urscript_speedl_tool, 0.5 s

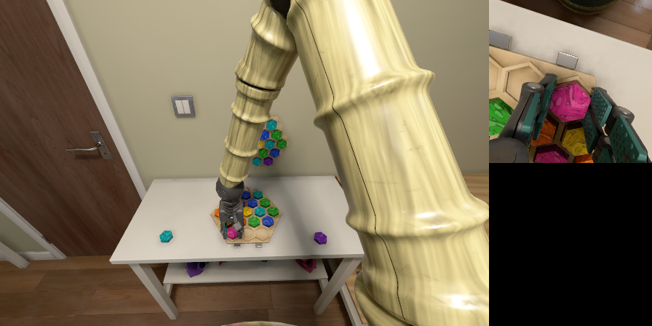R -45 624 416, 0 100 1, -100 0 -3, 43. Base. Head -13 36. Camera 661, 0 59 81, 100 0 0

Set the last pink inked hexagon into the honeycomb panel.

speedl(in_tool([0.000, -0.001, 0.008, 0.00, 0.00, 0.00]), a=5)
rq_move(174)
set_base([0.000, 0.000, 0.000])
set_head([0.00, 0.00])
